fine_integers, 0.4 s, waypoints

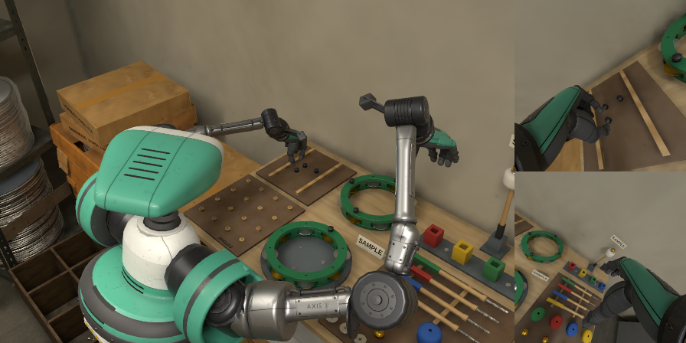R 535 -307 418, 0 0 -100, 100 0 0, 96, tips 15 -12 123, 21 106 124, 4 106 125, -13 107 122, -28 104 102. L 722 253 71, -1 0 -100, -99 -14 1, 14, tips 15 -26 125, 15 -67 126, 7 -43 74, -10 -40 66, -21 -39 60. Base. Camera -286 -774 1107, 50 62 -60, 74 -67 -6
53542,-30669,41756,22202,22215,45,9600,1496,-1204,12306,2111,10564,12424,395,10632,12533,-1254,10668,12163,-2814,10436,10223,72202,25310,7055,23660,-20599,-65,1380,1524,-2649,12464,1489,-6730,12571,666,-4329,7368,-1015,-4021,6627,-2115,-3938,5971,0,0,0

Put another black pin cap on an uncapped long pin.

53565,-30683,41701,22205,22220,35,9600,1492,-1200,12307,2113,10562,12425,393,10631,12533,-1256,10666,12164,-2815,10434,10224,73122,26754,4816,23928,-20379,-27,1372,1541,-2741,12465,1482,-6695,12583,660,-4332,7325,-1018,-4021,6623,-2173,-3945,5928,15,-11,-2
